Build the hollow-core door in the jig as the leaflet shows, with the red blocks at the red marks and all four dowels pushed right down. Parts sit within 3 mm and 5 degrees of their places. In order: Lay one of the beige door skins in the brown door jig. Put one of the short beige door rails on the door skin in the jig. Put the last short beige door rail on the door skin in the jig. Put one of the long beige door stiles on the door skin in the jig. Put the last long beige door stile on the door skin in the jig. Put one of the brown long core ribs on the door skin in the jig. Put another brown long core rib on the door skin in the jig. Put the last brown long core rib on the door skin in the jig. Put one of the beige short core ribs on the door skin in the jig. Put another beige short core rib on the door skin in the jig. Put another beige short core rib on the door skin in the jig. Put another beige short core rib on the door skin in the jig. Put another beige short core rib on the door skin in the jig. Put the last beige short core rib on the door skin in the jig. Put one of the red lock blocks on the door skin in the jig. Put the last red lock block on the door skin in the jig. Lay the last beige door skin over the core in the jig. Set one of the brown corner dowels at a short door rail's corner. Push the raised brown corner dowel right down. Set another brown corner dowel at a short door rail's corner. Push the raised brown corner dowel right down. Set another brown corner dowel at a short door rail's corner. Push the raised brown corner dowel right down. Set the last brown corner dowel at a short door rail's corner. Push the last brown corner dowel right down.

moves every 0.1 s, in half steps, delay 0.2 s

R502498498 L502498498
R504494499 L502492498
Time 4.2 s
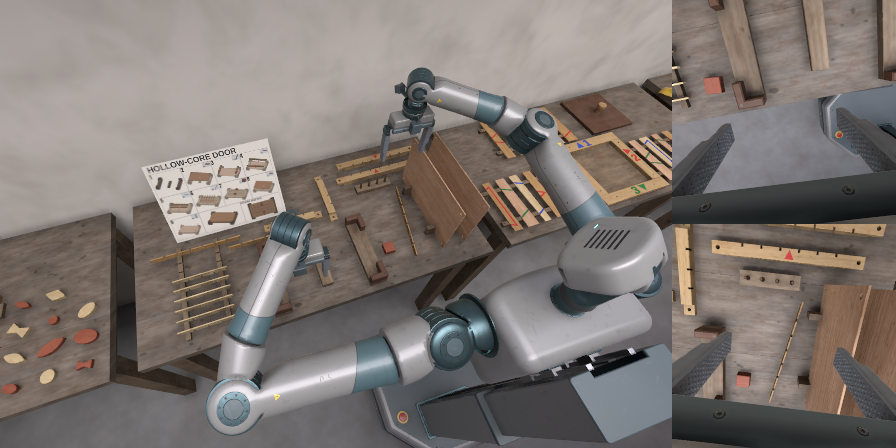C559 R564706445500600500596500529128e644657421 L482716334500600500596500529128e460679259

R502482498e494486499 L502482498e500484502
R502466498e494468499 L502464498e497466504
R502446498e494450499 L504446499e500446502
R504434497e494438497 L504432499e500434502
R504422497e493432495 L504422499e499430506
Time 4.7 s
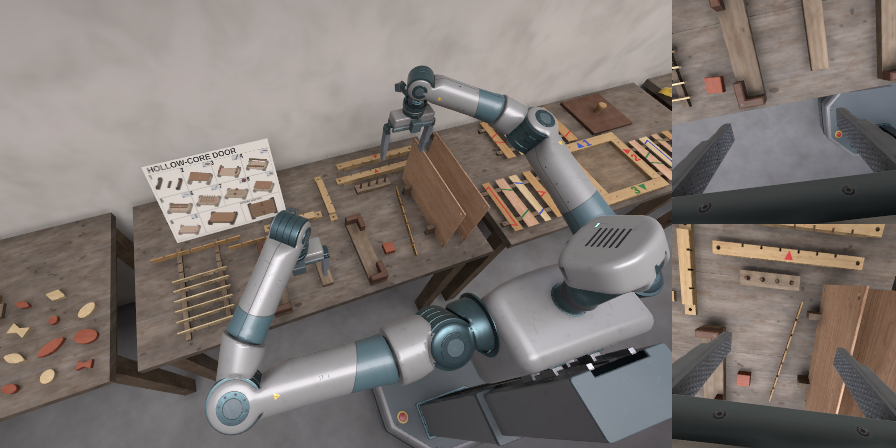C559 R564703445500600500596500528128e644653421 L482712335500600500596500529128e459675259

R504426499e493434495 L502426498e499434506
R502434498e492440497 L502434498e499440504
R502438498e492442497 L502438498e499440504
R502442498e494444499 L502442498e500442502
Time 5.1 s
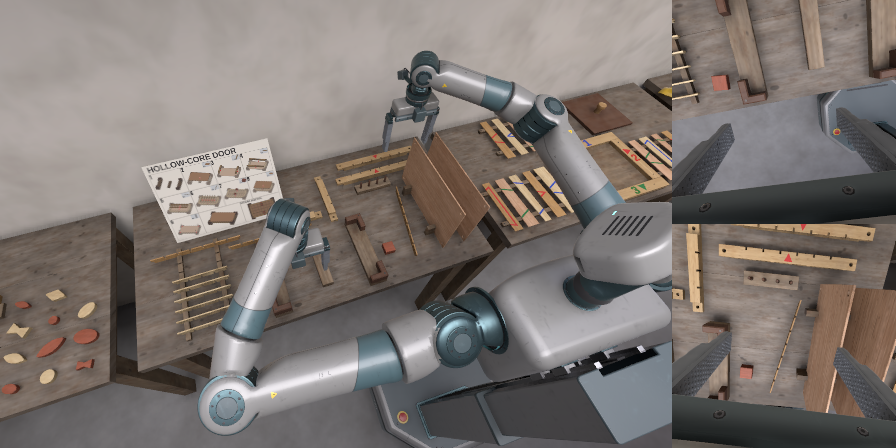C559 R564692445500600500596500529128e644643420 L482701334500600500596500529128e459664259

R502440498e494444499 L504440499e500440502
R504446499e496446499 L504446499e500440500
R504458499e496456501 L504456499e500448498
hold
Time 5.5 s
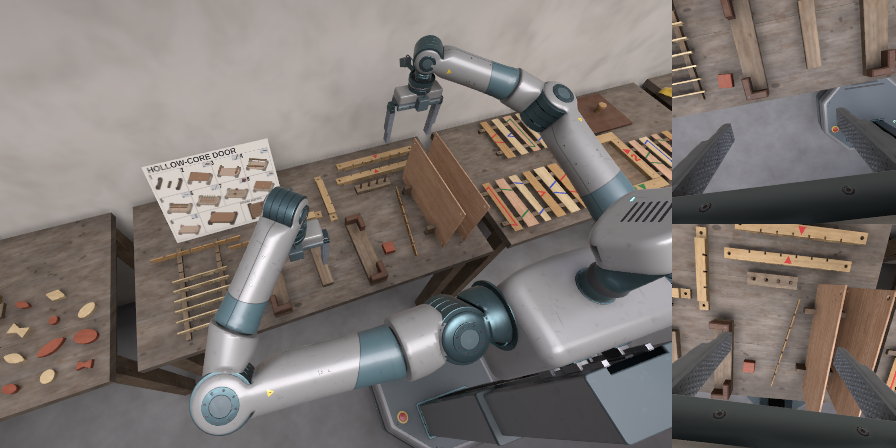C559 R564683445500600500596500529128e644633420 L482692334500600500596500529128e459655259

hold
hold
hold
hold
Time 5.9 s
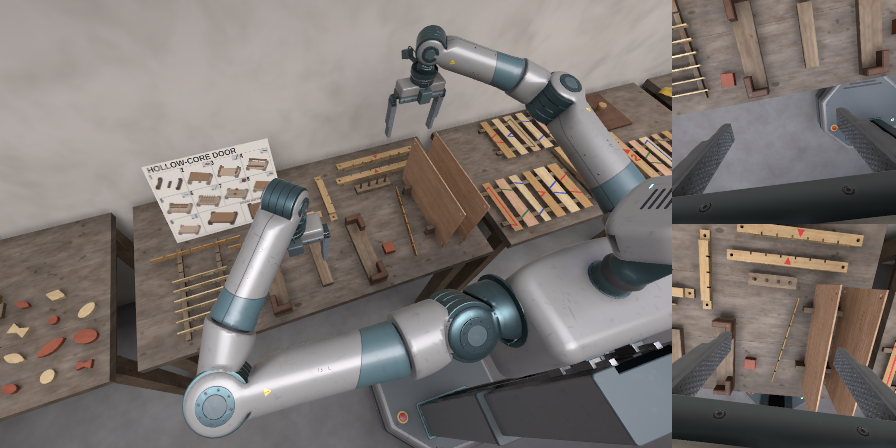C559 R564679445500600500596500528128e644630421 L483688334500600500596500528128e460651259

hold
B499502500
B495509500
R503496496 B490518500
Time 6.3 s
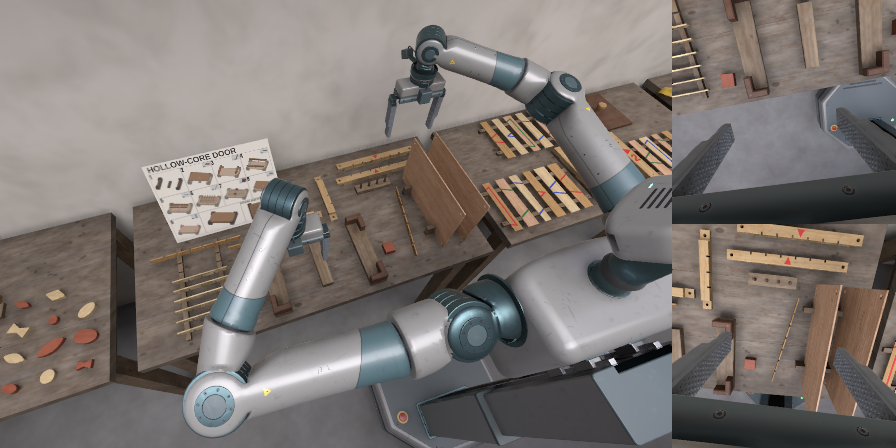C559 R564679445500600500596500529128e644630421 L482688334500600500596500529128e460651259

B484527500
B479535500
B475543500
B472549500
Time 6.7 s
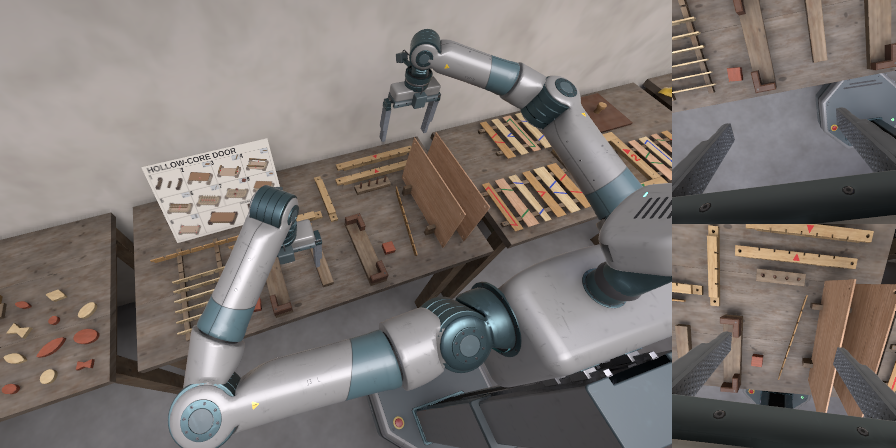C559 R558679438500600500596500528128e639630415 L476688328500600500596500528128e455651253

B469554500
R502500500 B467558500
B466560500
B465561500
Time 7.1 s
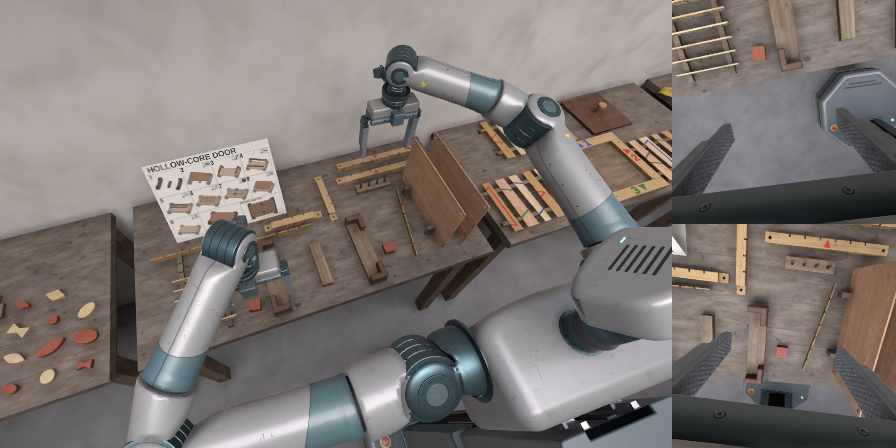C559 R541679420500600500596500529128e623630399 L459688310500600500596500529128e439651236

B465560500
B466559500
B468555500
B471551500
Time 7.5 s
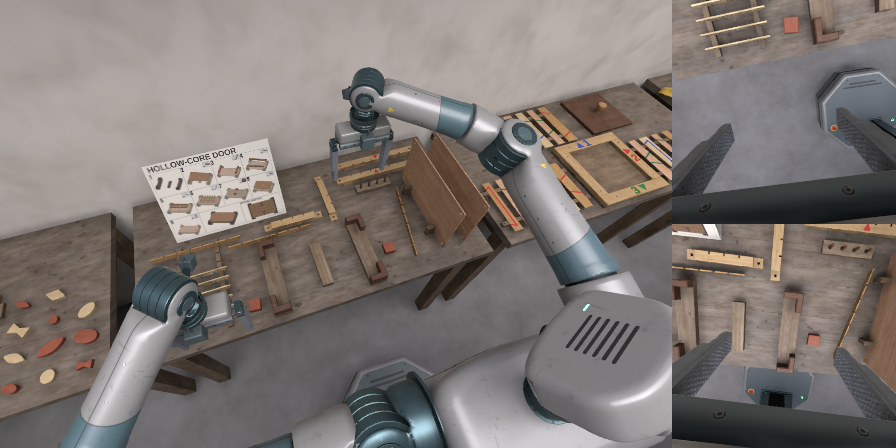C559 R520679399500600500596500528128e603630377 L439688288500600500596500529128e418651215

B474545500
B478538500
B483530500
B488521500
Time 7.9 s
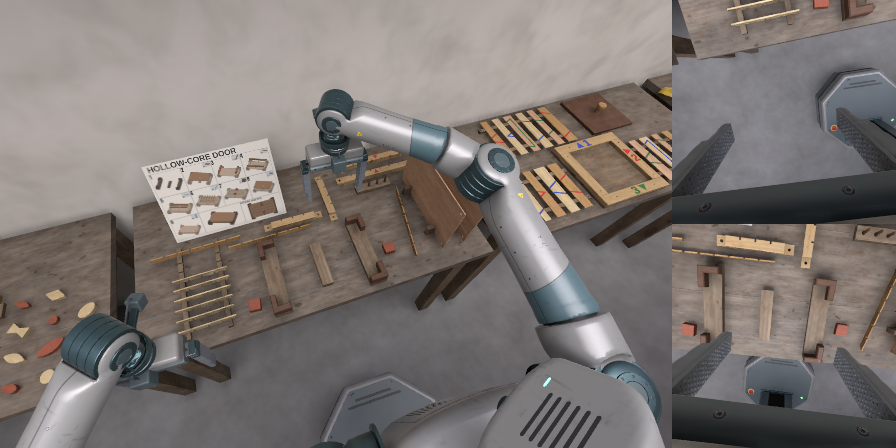C559 R502679380500600500596500528128e583630356 L421688269500600500596500528128e398651194

B493512500
hold
hold
hold
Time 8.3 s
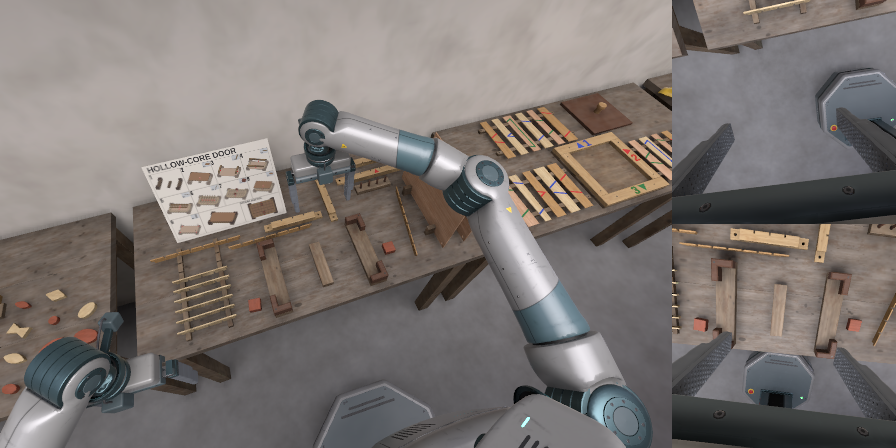C559 R498679375500600500596500528128e578630351 L416688264500600500596500528128e393651189

hold
hold
hold
hold
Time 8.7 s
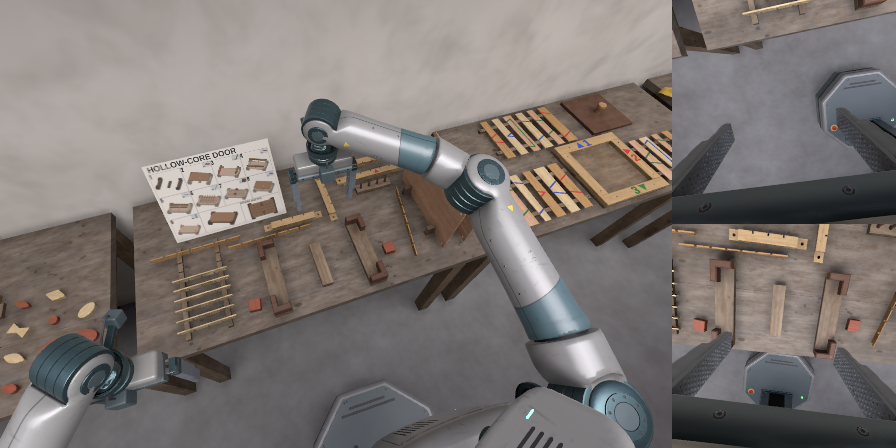C559 R498679375500600500596500528128e578630351 L417688265500600500596500528128e394651189

hold
hold
R504498499
R501498494500500502500
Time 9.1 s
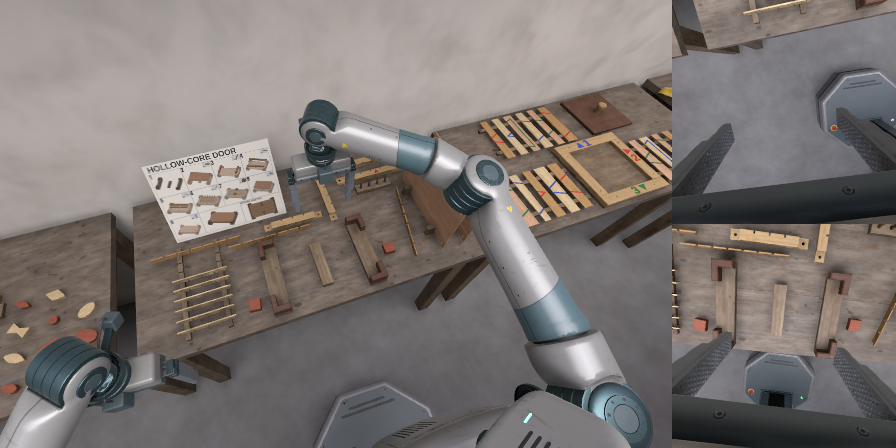C559 R498679375500600500596500528128e578630351 L416688265500600500596500528128e393651189

R497498492497502504500
R494502487493506507500
R488504484490510511500e502506502
R483504480486514514500e506504503
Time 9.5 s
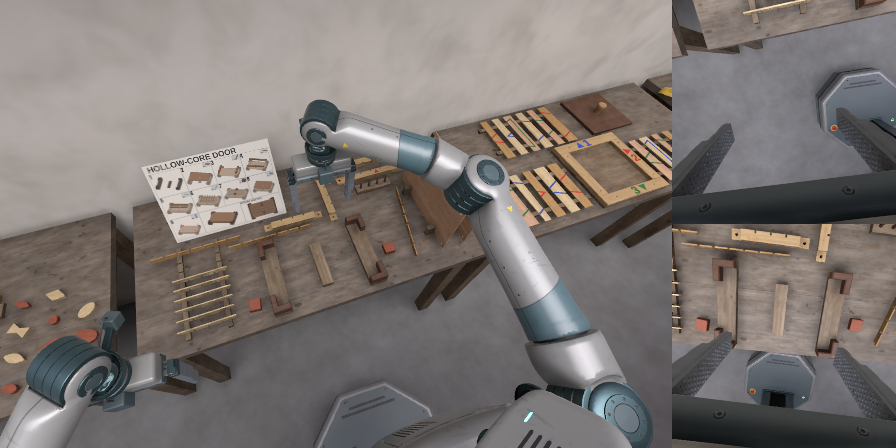C559 R497679374499600499596502528128e578630351 L416688265500600500596500528128e393651189

R477502473481518518500e512504504
R472500466477520521500e513508506
R467498461472524525500e517514508
R461494457468528526500e519518509
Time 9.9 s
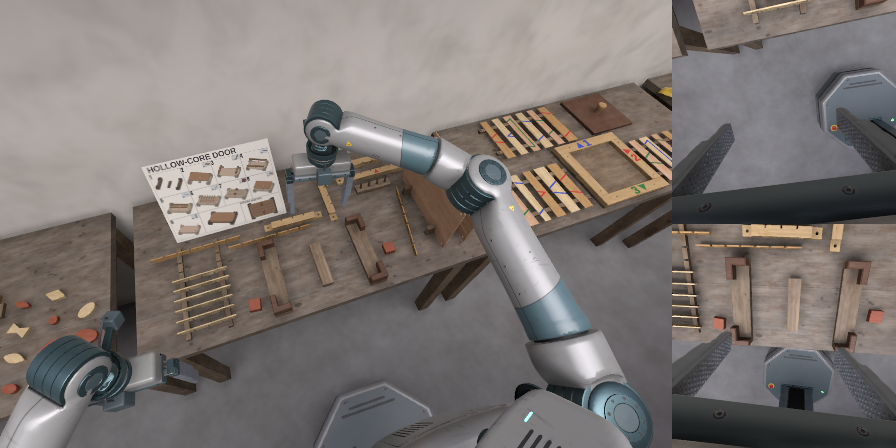C559 R494680371490599490598512518128e580631352 L416688265500600500596500528128e393651189

R458488454462534529500e523518511
R456480450456540530500e531516512
R452470449450544530500e535520511
R452456451441548531500e535522513
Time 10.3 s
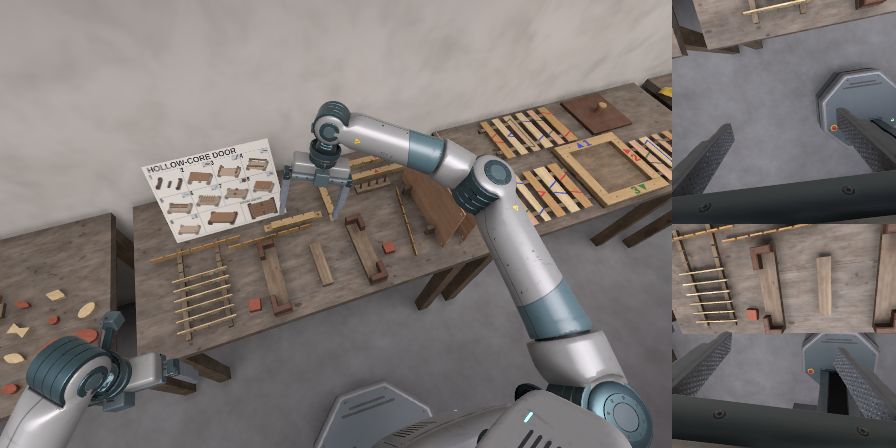C559 R487679364472593475596528498128e585633354 L416688265500600500596500528128e393651189

R450442455435552530500e535524513
R450430463428556529500e539528513
R453416474420558528500e545528512
R459406487412560525500e551530511
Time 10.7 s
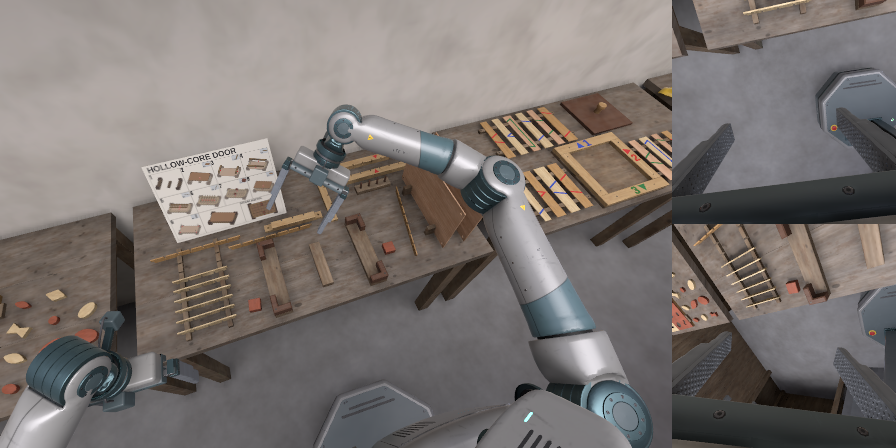C559 R478671357449575459585536461128e591636356 L416688265500600500596500528128e393651189

R465394503404562523500e553528511
R472386525396564520500e553530511
R479382548389564517500e553534509
R490384571383564515500e557536508
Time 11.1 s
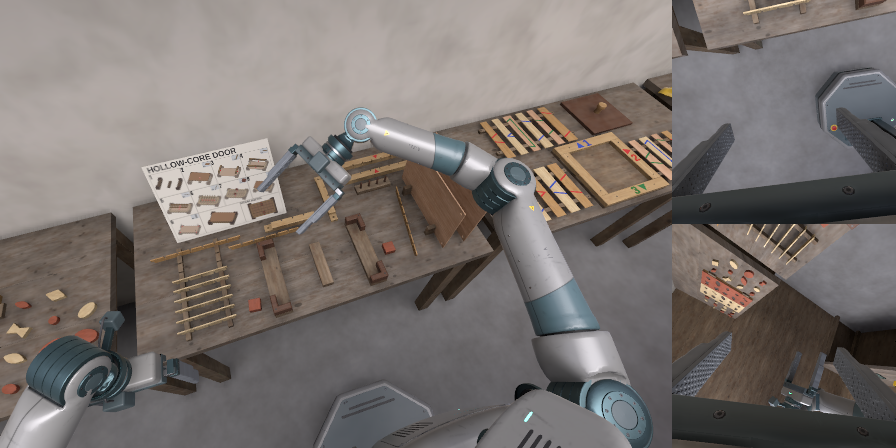C559 R472658356428548450565520426128e598639357 L416688265500600500596500528128e393651189

R503390597375562514500e560536506
R516400619369560513500e560536504 L502498498
R531418643363558512500e558536504
R545440661359556511500e561538500 Le500496502
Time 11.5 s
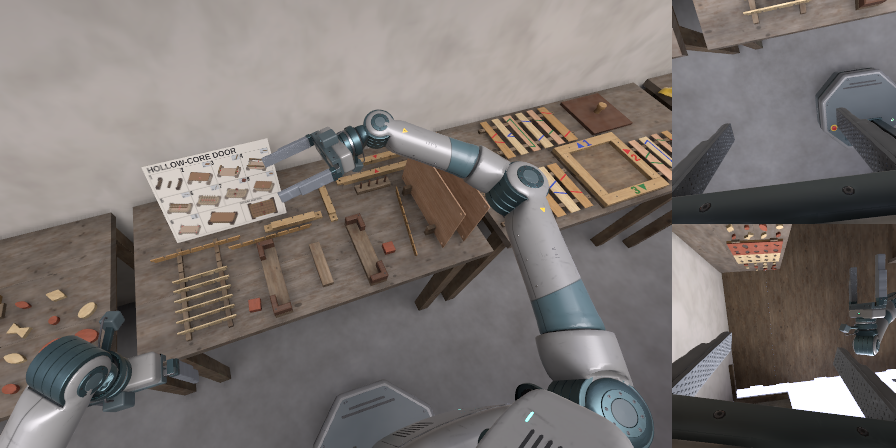C559 R470639370407507463532462413128e610644359 L416688265500600500596500528128e393651189

R561466676355554511500e563534498 Le500494502
R575498681353552513500e563538498
R588528683351550512500
R601556681351550514500
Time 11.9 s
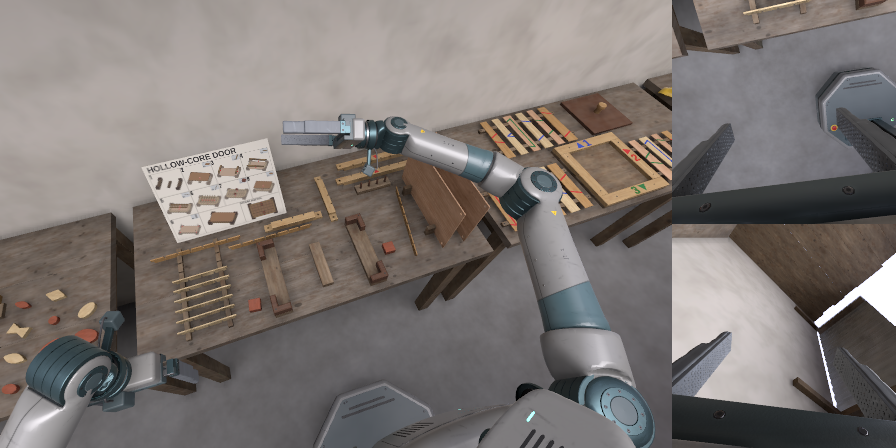C559 R477631392401486492516414451128e618648359 L416688265500600500596500528128e393651189

R616580677351552516500
R629592667356556517500
R639596650369558515500
R646592629381558512500
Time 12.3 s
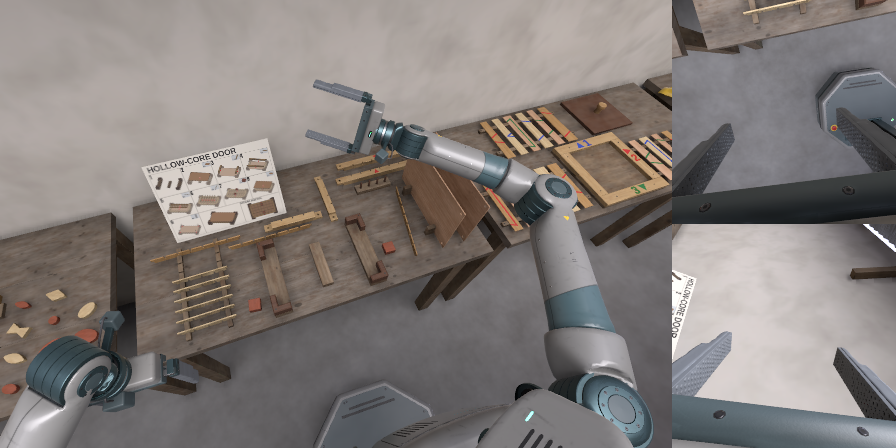C559 R495642425407490536523408533128e631653357 L416688265500600500596500528128e393651189

R649586605394558510500e554494487
R650580583404558509500e550490489
R647578560410556508500e546490488
R644576537416552507500e544486490
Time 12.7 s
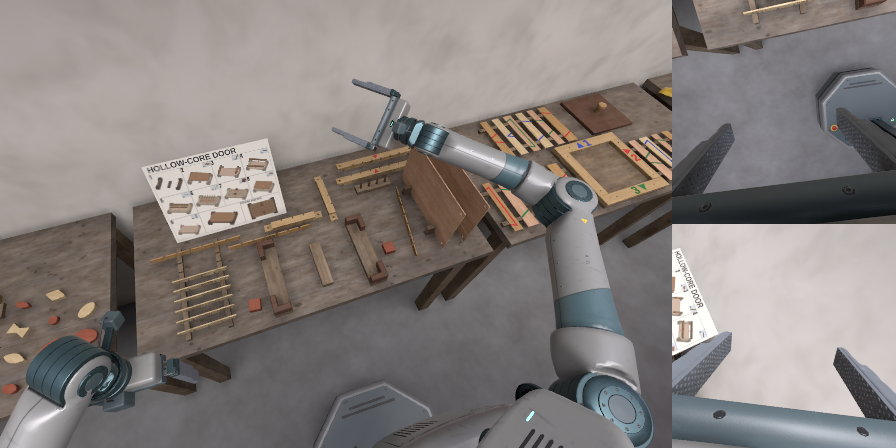C559 R515654442421512560542440568128e639652355 L416688265500600500596500528128e393651189

R641574517421550506500
R635574500425548504500
R627568483429546503500
R621564472433542501500
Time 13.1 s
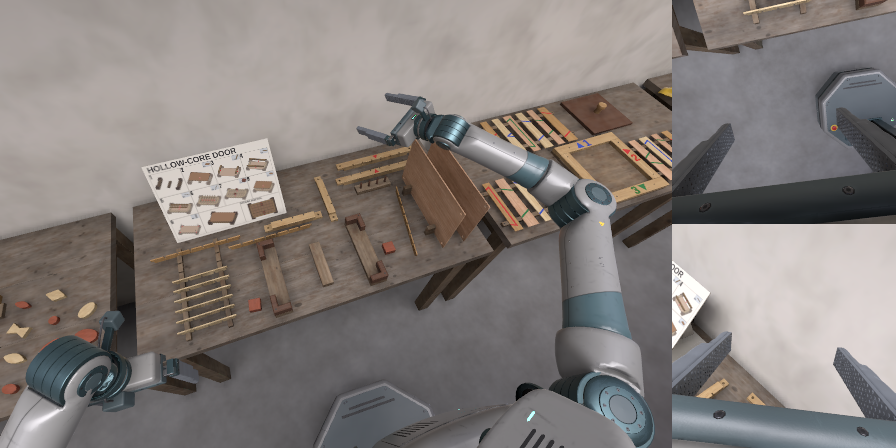C559 R540668448441542569567479571128e649650352 L416688265500600500596500528128e393651189

R616560461437540500500
R615556457444536499500
R613552453450534493500
R613550455459530490500
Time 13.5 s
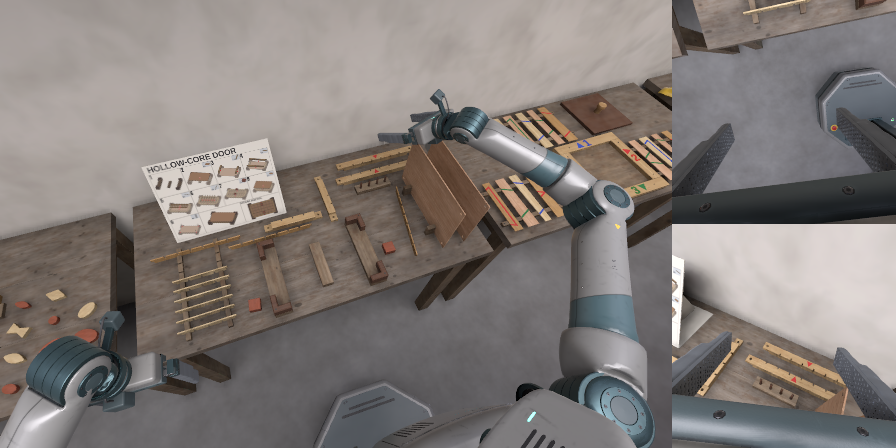C559 R556677444453562563581501559128e654649350 L416688265500600500596500528128e394651189

R612546459468526486500
R614544463474520482500e535502482
R611540466478518481500e535510482
R603536471482514481500
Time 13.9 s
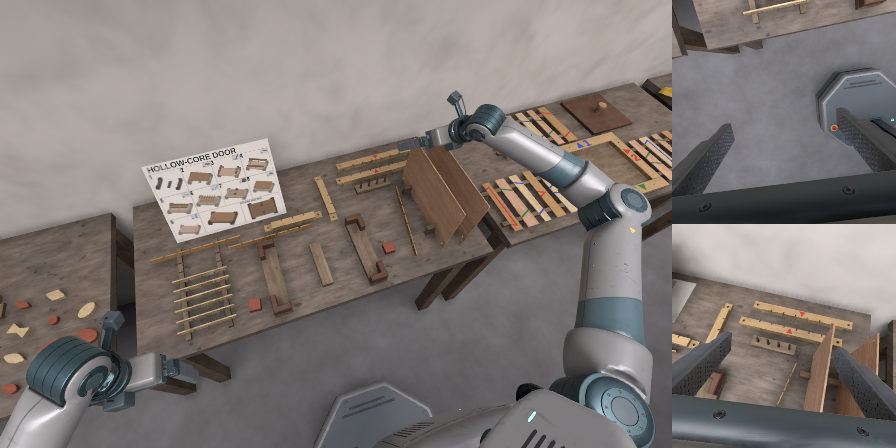C559 R576686437468578553590508542128e662647346 L416688265500600500596500528128e393651189

R592528476488512482500
R575524480492508485500
R559518484493506489500
R538510489495504493500
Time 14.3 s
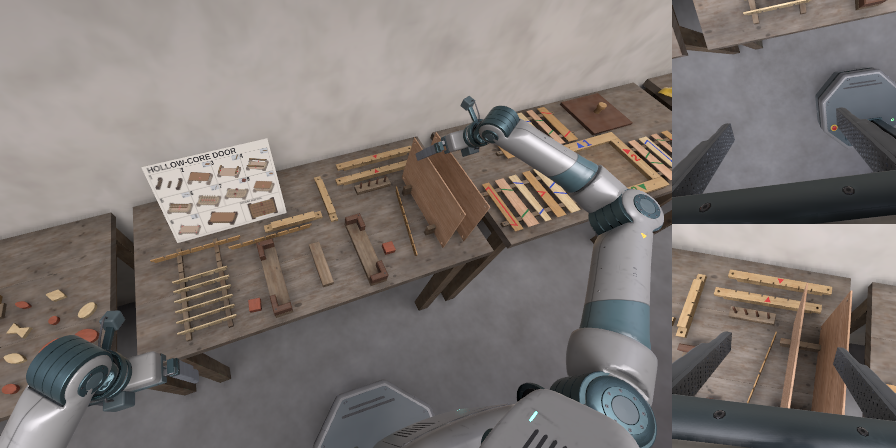C559 R591692433479585548593502536128e667648343 L416688265500600500596500528128e394651189

R521506493
R510502497498502498500
hold
hold
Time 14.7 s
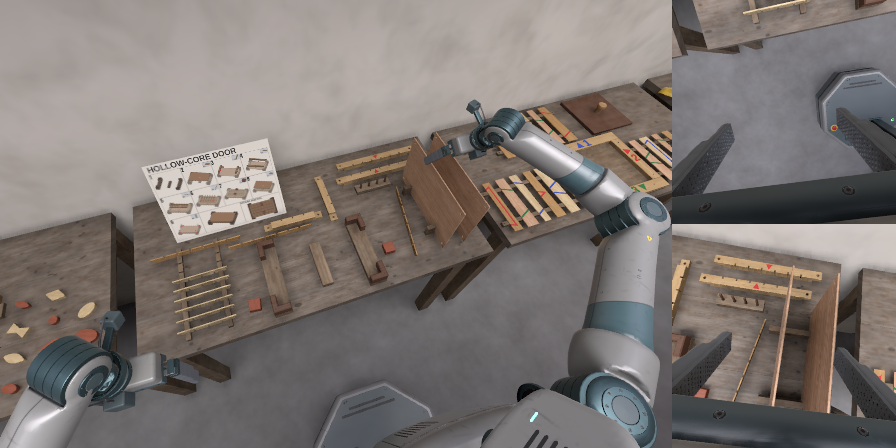C559 R595693431483587547594500534128e669649342 L416688265500600500596500528128e394651189

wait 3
R503496496
hold
R503496494
hold
hold
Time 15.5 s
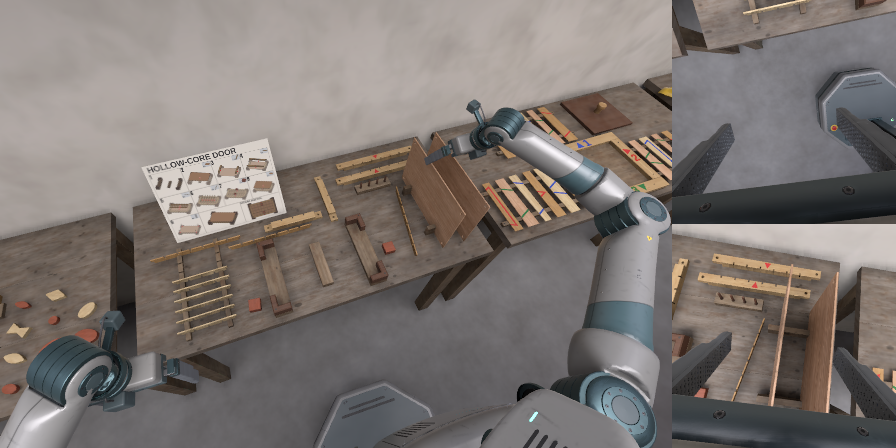C559 R596693431483587547594500534128e669648342 L416688265500600500596500528128e394651189

R502498498
hold
R502500498500500500460
R500522498500500500460
R498548500500500500460
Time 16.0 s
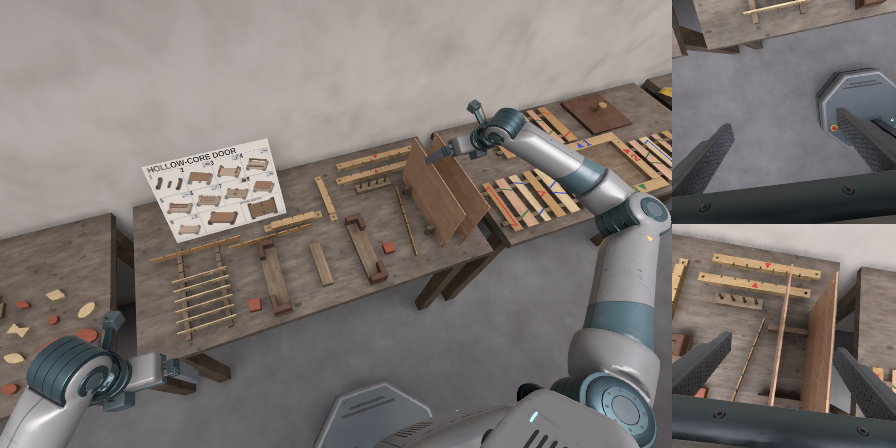C559 R596693431483587547594500534128e669648342 L416688265500600500596500528128e394651189

R498572502502502500460
R498584502502502500460
R498584500
R500578500
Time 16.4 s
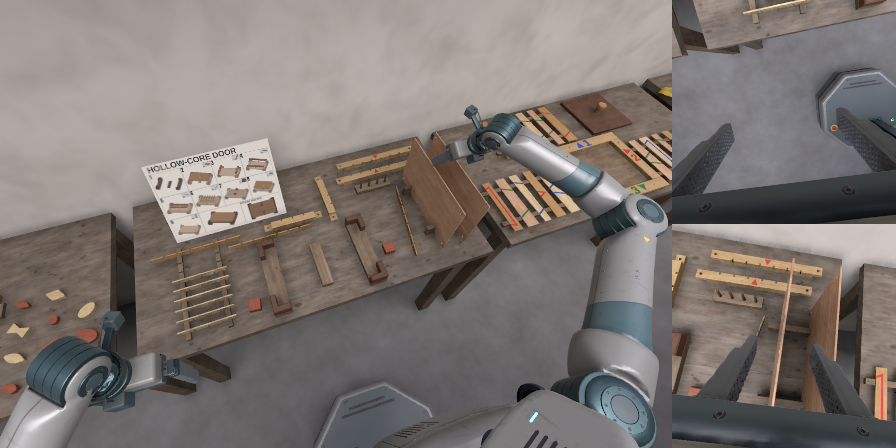C559 R595701432484587547594500533040e669653342 L416688265500600500596500528128e394651189

R500568498
R500560498
R500544498e496514501
R502528498
